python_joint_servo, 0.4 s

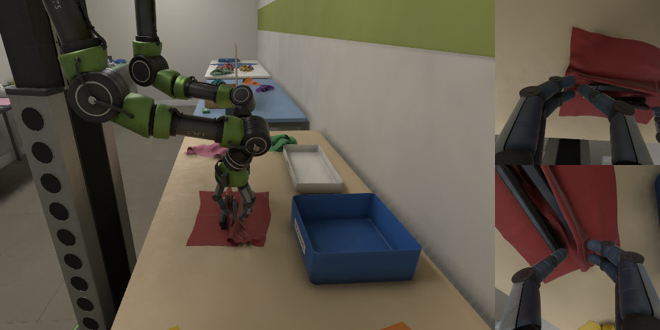R joints -18 4 74 19 -110 30, 401 -83 60, 6 1 -100, 98 -19 6, 30, tips 0 -24 146, 12 23 147, -12 23 147. L joints -8 -12 95 39 -71 102, 389 113 85, -1 0 -100, 24 -97 0, 3, tips 0 10 143, 12 -11 145, -12 -10 145. Torso joints 803. Base. Camera 567 -796 524, -17 90 -40, 98 18 0
right.servo_j([-0.315, 0.075, 1.293, 0.330, -1.915, 0.522])
right.gripper.move(0.030)
right.move_thumb(0.000, -0.024, 0.146)
right.move_index(0.012, 0.023, 0.147)
right.move_middle(-0.012, 0.023, 0.147)
left.servo_j([-0.132, -0.210, 1.654, 0.689, -1.234, 1.787])
left.gripper.move(0.003)
left.move_thumb(0.000, 0.010, 0.143)
left.move_index(0.012, -0.011, 0.145)
left.move_middle(-0.012, -0.010, 0.145)
torso.move(0.803)
base.move(0.000, 0.000, 0.000)

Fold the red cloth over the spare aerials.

right.servo_j([-0.279, -0.022, 1.414, 0.476, -1.851, 0.772])
left.servo_j([-0.130, -0.126, 1.558, 0.702, -1.291, 1.692])
left.gripper.move(0.014)
left.move_thumb(0.000, 0.016, 0.146)
left.move_index(0.012, -0.015, 0.147)
left.move_middle(-0.012, -0.015, 0.147)
